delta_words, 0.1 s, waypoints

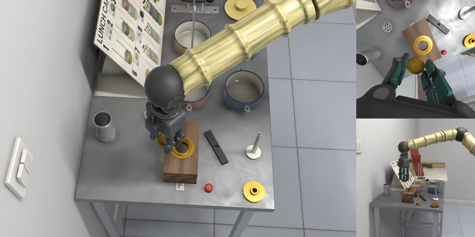R -21 976 469, -1 100 0, 67 1 -74, 40. Base. Camera 1157, 1 88 47, 100 -1 0

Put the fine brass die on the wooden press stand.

R right 40 down 52 away 20 ccw 7 tipright 1 close 10 B499500500
